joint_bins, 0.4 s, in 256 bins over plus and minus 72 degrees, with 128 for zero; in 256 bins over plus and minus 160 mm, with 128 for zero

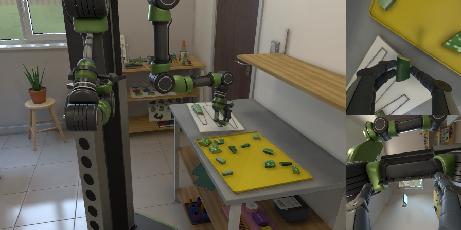R joints 54 -16 127 -2 111 1, 117 -264 1323, -57 81 14, -12 9 -99, 126, tips 0 -75 146, 12 74 147, -12 74 147. L joints 53 -7 99 13 -113 20, 301 473 868, 17 23 -96, -29 -92 -27, 25, tips 0 21 145, 12 -21 146, -12 -21 146. Torso joints 762. Base. Camera 784 -940 1530, -45 80 -39, 87 49 0

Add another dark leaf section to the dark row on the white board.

128 128 128 128 128 128 255 128 128 128 128 128 128 128 128 128 140 145 109 89 128 65 22 128 128 128 128 128 128 128 128 128 128 128 128 128
